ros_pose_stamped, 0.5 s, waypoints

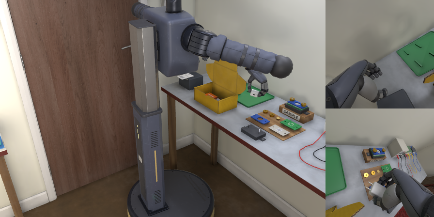R 422 -173 145, -15 11 -98, 69 -70 -18, 36, tips 15 23 124, 21 71 125, 4 77 125, -12 71 121, -28 72 109. L 403 325 163, 2 -14 -99, -99 -14 0, 40, tips 15 -19 124, 21 -75 125, 4 -75 125, -12 -75 122, -27 -77 109. Base. Camera -636 -1386 911, 35 80 -48, 91 -42 -4
right_pose: {position: {x: 0.4217, y: -0.1729, z: 0.1449}, orientation: {x: -0.921, y: -0.378, z: 0.051, w: 0.078}}
right_gripper: {position: 0.0363}
right_thumb: {thumb_x: 0.0151, thumb_y: 0.0227, thumb_z: 0.1238}
right_index: {index_x: 0.0208, index_y: 0.0711, index_z: 0.1252}
right_middle: {middle_x: 0.0038, middle_y: 0.0770, middle_z: 0.1250}
right_ring: {ring_x: -0.0122, ring_y: 0.0711, ring_z: 0.1213}
right_little: {little_x: -0.0277, little_y: 0.0717, little_z: 0.1090}
left_pose: {position: {x: 0.4032, y: 0.3250, z: 0.1628}, orientation: {x: 0.752, y: -0.655, z: 0.052, w: 0.046}}
left_gripper: {position: 0.0403}
left_thumb: {thumb_x: 0.0153, thumb_y: -0.0194, thumb_z: 0.1241}
left_index: {index_x: 0.0211, index_y: -0.0746, index_z: 0.1251}
left_middle: {middle_x: 0.0043, middle_y: -0.0747, middle_z: 0.1249}
left_ring: {ring_x: -0.0122, ring_y: -0.0755, ring_z: 0.1219}
left_little: {little_x: -0.0273, little_y: -0.0766, little_z: 0.1090}
base: {forward: 0.0000, left: 0.0000, turn_left: 0.000}

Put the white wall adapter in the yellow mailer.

right_pose: {position: {x: 0.3223, y: -0.0841, z: 0.1344}, orientation: {x: -0.802, y: -0.593, z: 0.036, w: 0.055}}
right_gripper: {position: 0.0217}
right_thumb: {thumb_x: 0.0154, thumb_y: 0.0325, thumb_z: 0.1218}
right_index: {index_x: 0.0204, index_y: 0.0636, index_z: 0.1236}
right_middle: {middle_x: 0.0038, middle_y: 0.0768, middle_z: 0.1250}
right_ring: {ring_x: -0.0119, ring_y: 0.0693, ring_z: 0.1212}
right_little: {little_x: -0.0277, little_y: 0.0715, little_z: 0.1090}
left_pose: {position: {x: 0.4030, y: 0.3255, z: 0.1621}, orientation: {x: 0.753, y: -0.654, z: 0.051, w: 0.047}}
left_gripper: {position: 0.0406}
left_thumb: {thumb_x: 0.0154, thumb_y: -0.0190, thumb_z: 0.1242}
left_middle: {middle_x: 0.0044, middle_y: -0.0747, middle_z: 0.1249}
left_ring: {ring_x: -0.0122, ring_y: -0.0753, ring_z: 0.1219}
left_little: {little_x: -0.0273, little_y: -0.0771, little_z: 0.1088}
base: {forward: 0.0000, left: 0.0000, turn_left: 0.001}
